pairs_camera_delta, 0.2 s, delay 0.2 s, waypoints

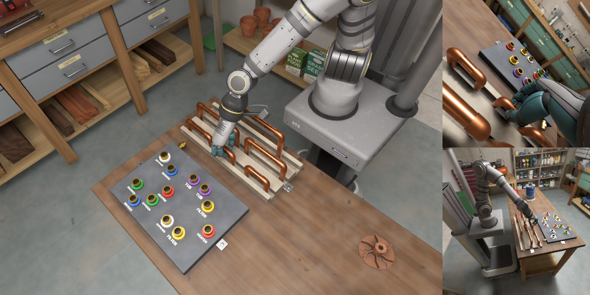R 16 10 872, 16 49 85, -69 67 -26, 10, tips 13 27 105, 18 50 105, 4 49 104. Base. Camera 768, -6 -58 -81

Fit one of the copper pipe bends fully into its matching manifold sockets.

position x=-1 y=-7 z=-11 grip=-10 thumb thumb_x=+0 thumb_y=+19 thumb_z=-7 index index_x=+0 index_y=-8 index_z=-3 middle middle_x=+0 middle_y=-10 middle_z=-5 | base forward=+0 left=+0 turn_left=+0.0
